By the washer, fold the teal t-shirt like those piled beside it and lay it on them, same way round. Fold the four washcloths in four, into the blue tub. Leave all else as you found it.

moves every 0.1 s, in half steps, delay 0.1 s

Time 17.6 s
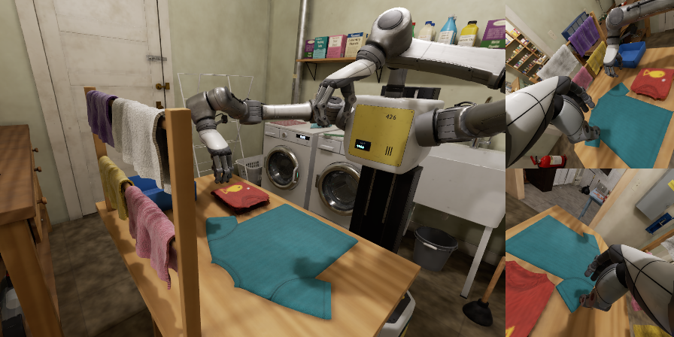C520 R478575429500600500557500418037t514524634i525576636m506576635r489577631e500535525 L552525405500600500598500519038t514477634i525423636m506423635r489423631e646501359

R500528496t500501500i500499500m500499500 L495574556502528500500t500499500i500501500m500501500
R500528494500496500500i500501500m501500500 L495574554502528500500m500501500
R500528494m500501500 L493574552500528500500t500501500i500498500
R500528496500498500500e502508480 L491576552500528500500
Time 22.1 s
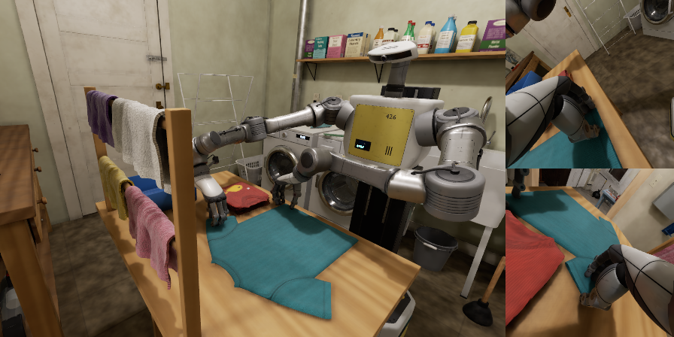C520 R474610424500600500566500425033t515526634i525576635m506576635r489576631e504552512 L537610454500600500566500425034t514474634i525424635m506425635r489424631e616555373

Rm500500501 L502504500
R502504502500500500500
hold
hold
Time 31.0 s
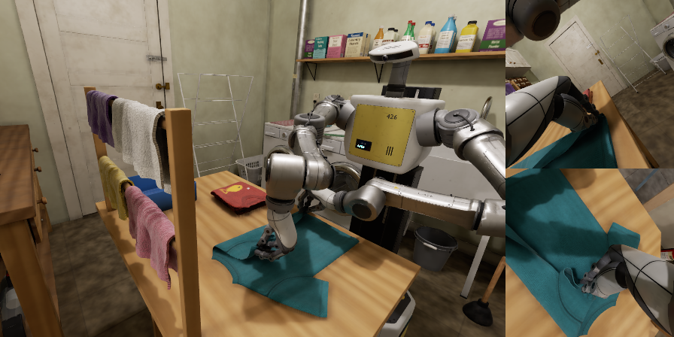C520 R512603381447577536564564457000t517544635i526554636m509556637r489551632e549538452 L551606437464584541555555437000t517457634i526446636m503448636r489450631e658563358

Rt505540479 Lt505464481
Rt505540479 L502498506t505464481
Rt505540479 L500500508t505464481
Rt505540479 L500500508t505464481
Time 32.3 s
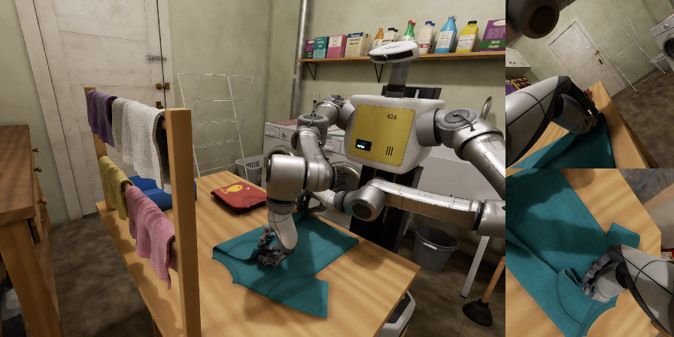C520 R512604380447577536564564457007t517540633i525562635m507565635r489566632e552539451 L552606437464584541555555437008t517461633i525439635m506435636r489434633e658564358

Rt499491500i500510500m499506500r500506500 L506500498t499508500i499489500m501494499
R504498508t500499500i500502500 L504498500t500501500i500496500m500500499
Lr500499500
hold
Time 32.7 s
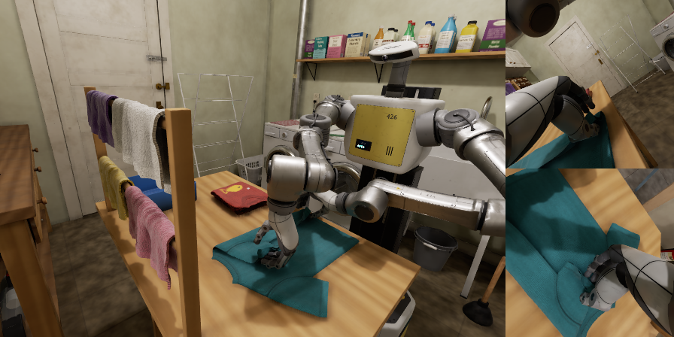C520 R513604380447577536564564457032t515527634i525575635m506574635r489574632e554539450 L553606436464584541555555437031t515473634i525426635m507426635r489426631e659563357

Ri500499500
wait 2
R506498506496500496500t500498500i500502500m500502500r500502500 L502500502496500496500t500502499i500498500m500498500r500498500
R510498502492502490500 L504500500490502492500t500502499
R510496500490504486500 L504498500486502490500t500502500
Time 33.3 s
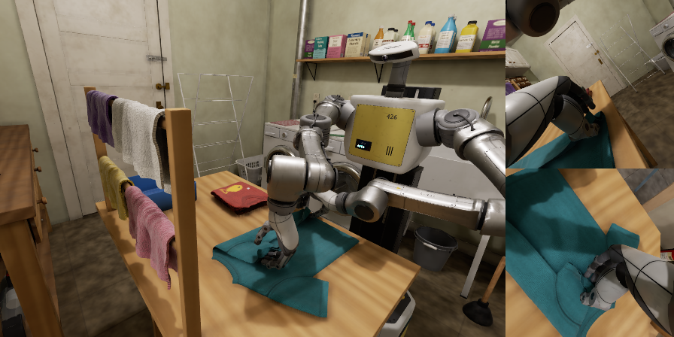C520 R513604379448578535565562456032t515527634i525575635m506575635r489575632e553539450 L553606436466585539556552436031t515473634i525426635m507425635r489425631e658562357

R510496500488506484500e490492502 L506498500486500488500
R512496498488506484500e480494514 L508498496484498486500
R510496498486506482500 L508498494482500486500
R508496500484506480500 L508498492482500486500e478464494
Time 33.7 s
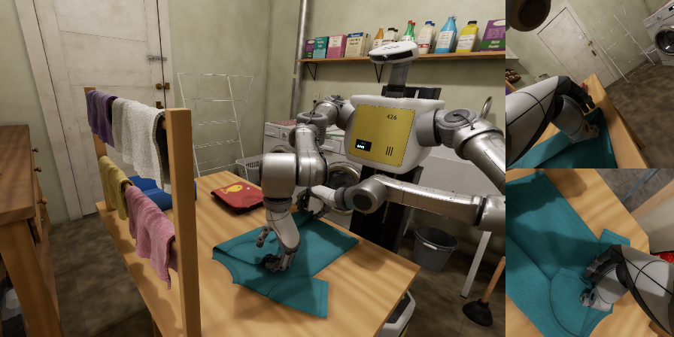C520 R515604377458585531569552450034t514526634i525576635m506576635r489576632e550537451 L555607434473591531560541432034t514475634i525425635m507424635r489424631e657560357

R508494502484506478500 L510496492482500484500e478462494
R508488504484508480500 L512494490484500484500
R510480502482510480500 L514488488484502488500
R510462506482510480500 L518478482486500490500
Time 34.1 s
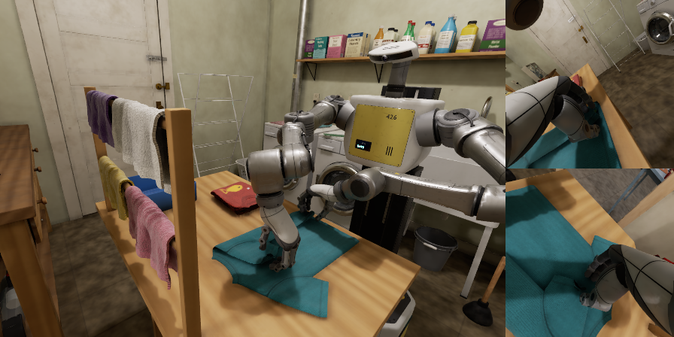C520 R517603375474594521573534440034t514526634i525576635m506576635r489576632e537538460 L558606431484597518564524427034t514475634i525425635m507424635r489424631e653551355

R510448510482512482500 L522470478488500490500
R508444522486510484500 L525462471490498490500
R503448536488508486500 L523456462492496492500
R497450560490508488500e428488584 L521450446492496492500
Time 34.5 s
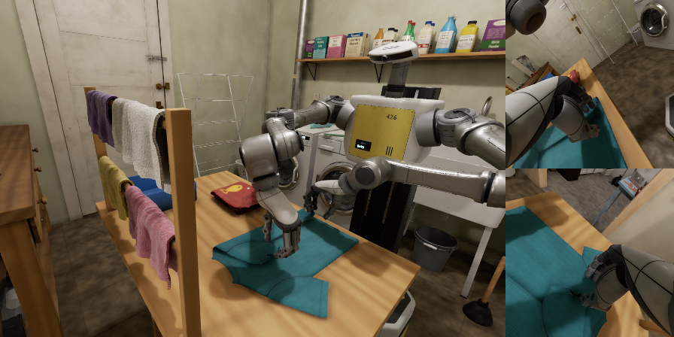C520 R519595376486598513571519433034t514526634i525576635m506576635r489576632e526536469 L562601426490599511565514426034t514475634i525425635m507424635r489424631e655544353

R492450586490506490500 L518442430492496492500
R490450604492506490500 L510438420492494492500
R494454610492506490500 L506440412492494492500
R504464604492506490500 L500452408494494492500
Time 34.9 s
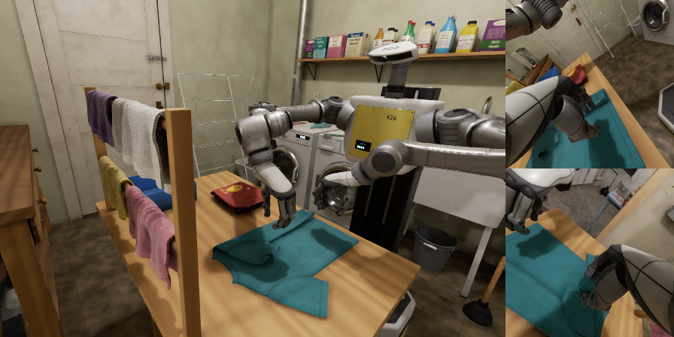C520 R519583394494600505568507428034t514526634i525576635m506576635r489576632e506534499 L565588408496600504569506428034t514475634i525425635m507424635r489424631e664528351

R514476592494506492500 L494462408494494494500
R530486573496504494500 L488478414494498496500e494482502
R545496557498502494500e487498552 L484492420496502496500
R555500543e493500532 L478500421
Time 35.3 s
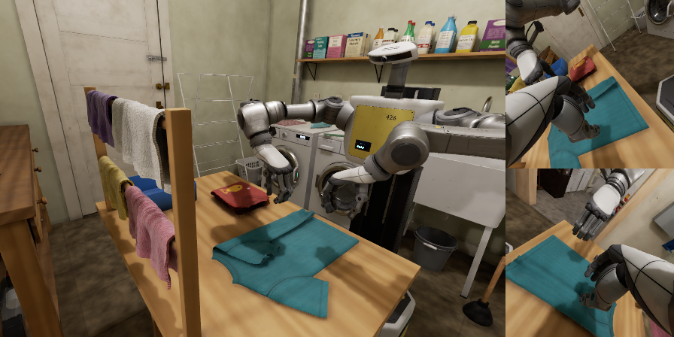C520 R522579410498600500566501425034t514526634i525576635m506576635r489576632e501534515 L564581391499600501571501430034t514475634i525425635m507424635r489424631e666524351

R561504537e495502524 L474502423498504500500
R567510532 L470508425498504500500
R569510528 L466508427498504500500
R570510522 L464510429498504500500
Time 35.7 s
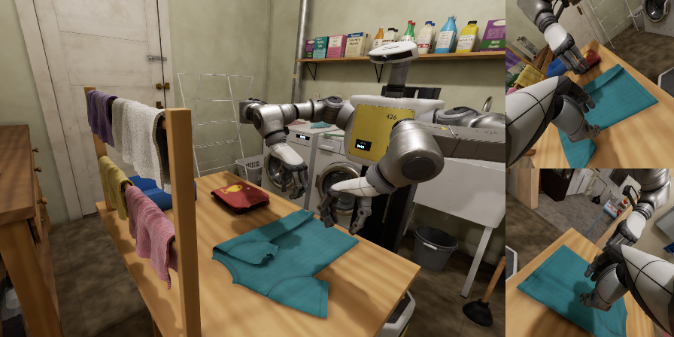C520 R537580419500600500566500425034t514526634i525576635m506576635r489576632e500534522 L557582372500600501569500428034t514475634i525425635m507424635r489424631e658526352

R572512518 L463512433498504500500
R572516516 L463514437498504500500
R570518512 L463516443
R564516507 L465518449498502502500
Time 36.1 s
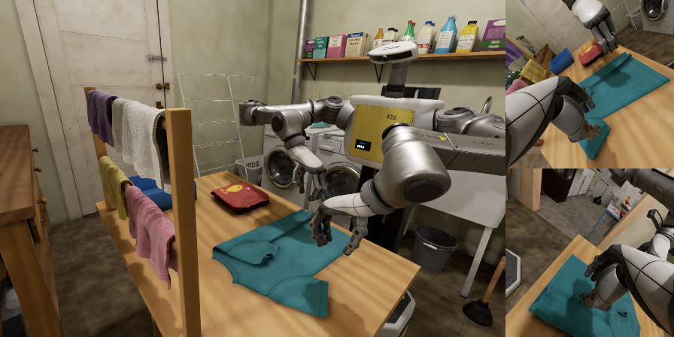C520 R552583422500600500566500425034t514526634i525576635m506576635r489576632e500537520 L549586358500600501567500425034t514475634i525425635m507424635r489424631e647531354

R556514505 L469516457498502502500
R536510503 L483510476498502500500
R514502502
hold
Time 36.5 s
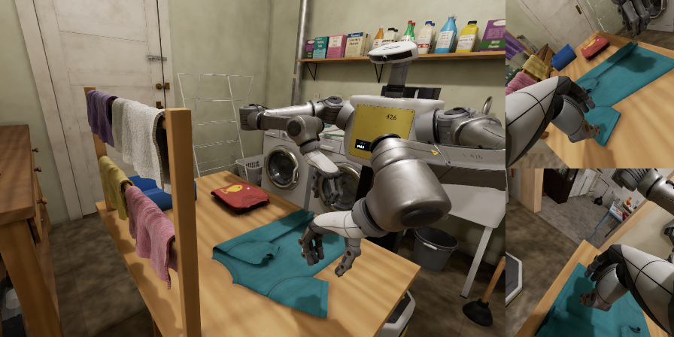C520 R561586422500600500566500425034t514526634i525576635m506576635r489576632e501540517 L544589350500600501565501424034t514475634i525425635m507424635r489424631e640533356

hold
hold
hold
R500500502 L500498500
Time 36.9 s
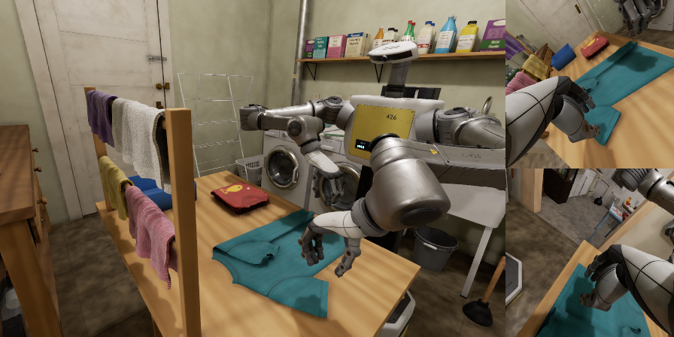C520 R562586422500600500566500425034t514526634i525576635m506576635r489576632e501540517 L544589350500600500565500424034t514475634i525425635m507424635r489424631e640533356

R498500502 L500498500
hold
L500498502
hold
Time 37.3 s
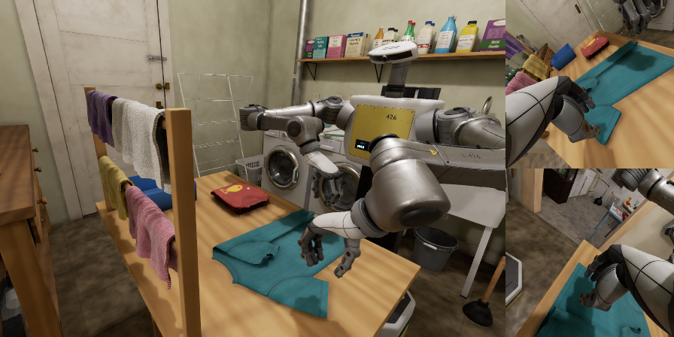C520 R561586422500600500566500425034t514526634i525576635m506576635r489576632e501540517 L544589350500600500565500424034t514475634i525425635m507424635r489424631e640533356

hold
R516504488 L500508500
R533512473 L498518498500500502500e488510506
R543520461 L496526496502500502500e486512508
R547524457 L496528496502500502500
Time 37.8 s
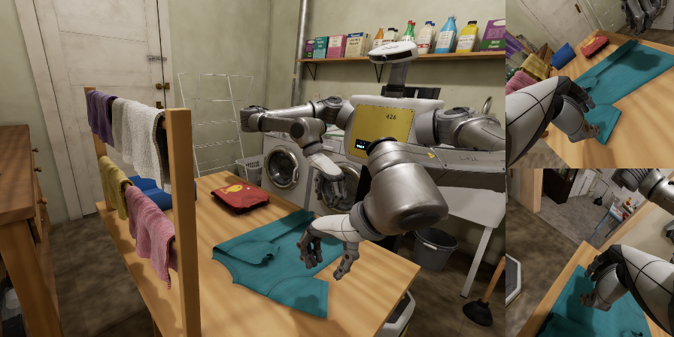C520 R565588418500600500566500425034t514526634i525576635m506576635r489576632e503542510 L543591349499600500566501424034t514475634i525425635m507424635r489424631e639534357

R547528459 L496534498502500502500
R545530461 L496532496502500504500
R539536467 L498532496
R531542475 L496530498502500502500
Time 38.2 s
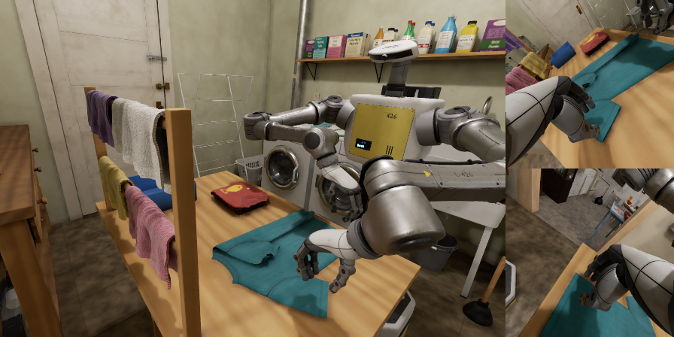C520 R575595409500600501566500425034t514526634i525576635m506576635r489576632e509548498 L542599348497600502565503424034t514475634i525425635m507424635r489424631e637540358

R524546481 L496528500504498502500
R520548486 L498526500504498504500
R512540492 L498524502
R508530498 L500520502
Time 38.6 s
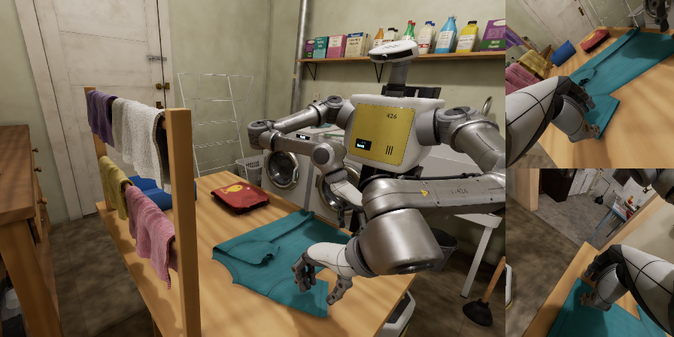C520 R579604405500600500566500425034t514526634i525576635m506576635r489576632e512554495 L541605347496600505566506425034t514475634i525425635m507424635r489424631e636543359

R502520500 L500514502
R500516502 L500512502
R502512502 L500510502
R502508502 L500508502
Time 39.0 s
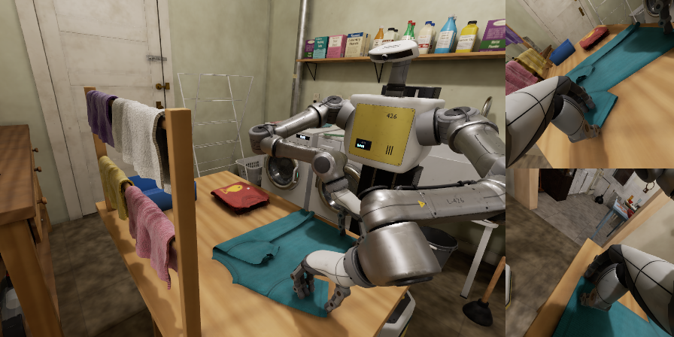C520 R580609404500600500566500425034t514526634i525576635m506576635r489576632e513558495 L541609347495600505566507425034t514475634i525425635m507424635r489424631e635546360

R500504502 L502506502
L502504504
R500504502
hold
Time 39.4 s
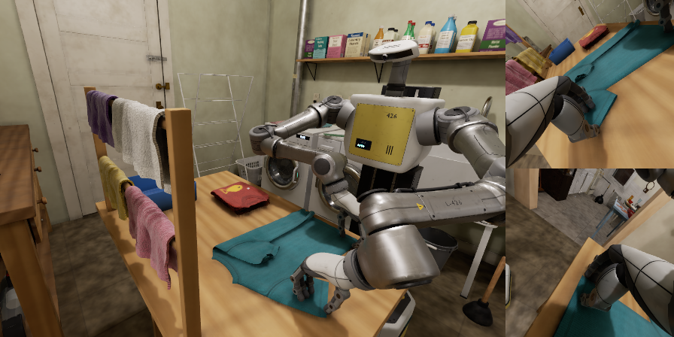C520 R580610404500600500566500425035t514525634i525576635m506576635r489576632e513558494 L541610347495600505566507425034t514474634i525425635m507424635r489424631e634546360

hold
R498504504t500503500i500498500m500496500r500496500 L498504506t500497500i500502500m500503500r500504500
R496504508t501505500i500496500m500495500r500494500 L496504508t501495500i500504500m500505500r500505500
R496504508m500495500e494496504 L496504510r500505500
R496504508i500496501m500495500r500494500 L496504512i500504500m500505500r500505500e490502504
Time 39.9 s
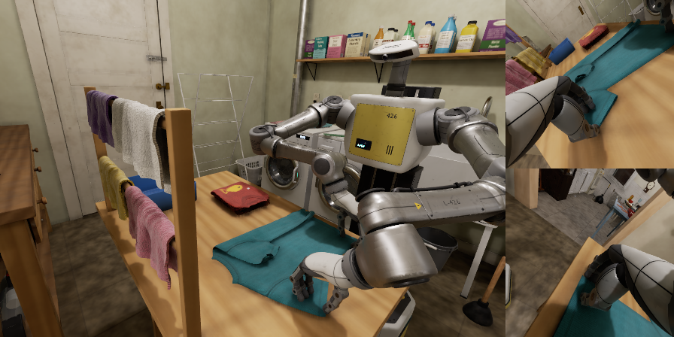C520 R580610404500600500566500425030t515527634i525574635m506573635r489573632e513558495 L540610347495600504566506425030t515473634i525426635m507427635r489427631e634546360

R496504508t500503501i500496501m500495500r500494500 L496504512t501496500i500504500m500505500r500505500e486500504
R496504510i500495500m500495500r500494500 L494504512m500505500r500505500e484500506
R496504510t500503501i500493500m500495500r500494500 L494504512t501496500i500504500m500505500r500505500
R494504508t501504500i500493500m500495500r500494500 L494504512t501496500i500504500m500505500r500505500
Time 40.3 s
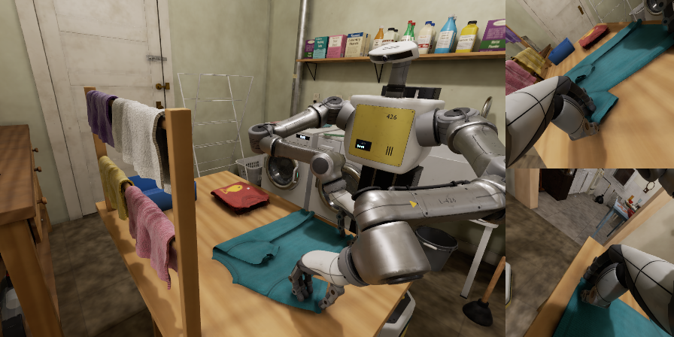C520 R579610405500600500566500425020t516532634i525569636m506567636r489565632e512557496 L539610349496600504566506425021t515469634i525431635m507433635r489433631e633546360

R494504508t501504500i500494500m500495500r500494500 L496504510t501496500m500505500r500505500
R496504510t501504500i500493499m500495499r500494500 L496504510t501496500i500504500m500505500r500505500
Ri500493500m500494500r500494499 Lt501496500i500504500m500505500r500505500
Rt500503501i500494500r500494499 L500502506t501496500i500504500m500505500r500505500
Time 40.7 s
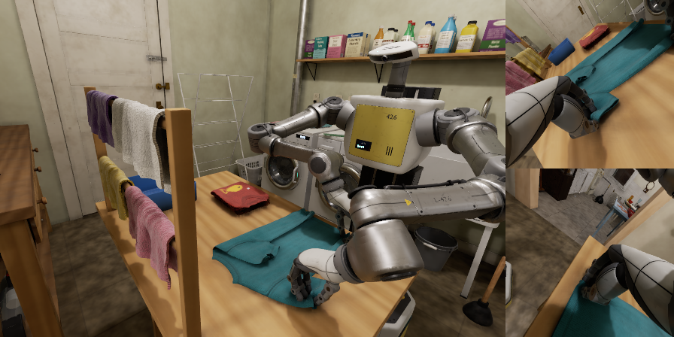C520 R578610406500600500566500425005t517539634i525560636m506560635r489557632e511557497 L537610350495600504566506425011t516465634i525436635m507440635r489440632e632546361

Rt500503500i500493499m500495500r500495500 Lt501496500i500504500m500505500r500505500
Rt501504500i500493498m500494499 Lt501496500i500504500m500505500r500506500
R500506504t501506500m500494499 Lt501496500i500504500m500506499
Rt501509498i498494498m500497498 Lt501496500i500505500
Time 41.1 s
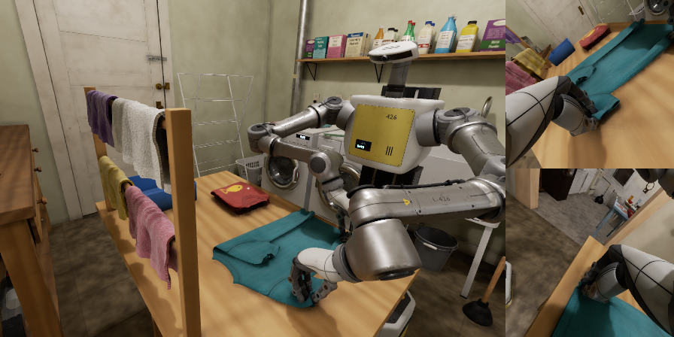C520 R578610406500600500566500425001t517539635i526556636m506557636r489552632e511557497 L537610350495600505566506425003t517461634i525441635m507444636r489446632e632546361

Rt503523491i495486494m500492495 Lt501495500i499505500m500504499
Rt505536482i493478490m499488493 Lt501494500i499505500
Rt505539480i493476488m499487493 L502504502t501496499i499502499m500502499
Rt505538481 Lt502482494i498509496m499507497
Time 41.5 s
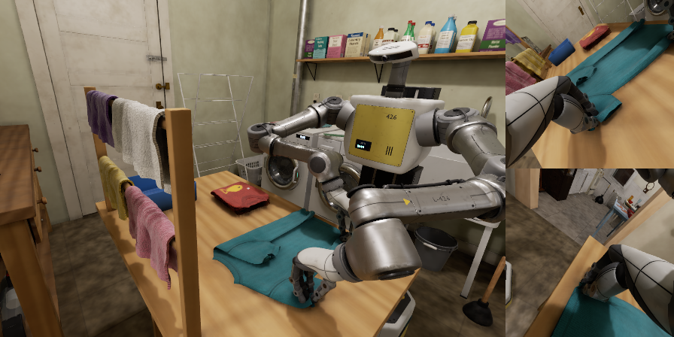C520 R578610407500600500566500425000t517541635i525555636m506554635r489551632e511557497 L537610351495600505566507425000t517461636i525445636m507446637r489448632e632546361

Rt505538481 Lt504469487i496516493m498511495
Rt505538481i493477489 Lt505459480i495520490m498514493
Rt505538481 Lt505460480
Rt505538481 Lt505460480
